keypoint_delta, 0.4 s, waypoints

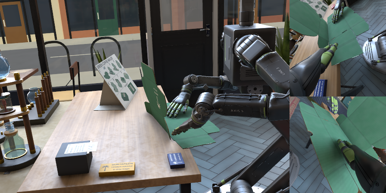R 159 580 1452, -13 98 -15, -57 -20 -80, 30, tips 56 104 74, 27 144 97, 4 154 102, -18 145 97, -40 124 84. L 163 527 1025, 4 100 -2, 43 -4 -90, 30, tips 55 -104 75, 27 -144 97, 4 -154 102, -17 -145 97, -40 -123 85. Base. Camera 1329, -2 29 96, 100 7 0

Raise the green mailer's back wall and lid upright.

R495507498502497498518507522t499501500i500500500m495484515r500500500l501500500 L501501501500500494496500502t500500500m500501501r500500500l501501500 B500500500
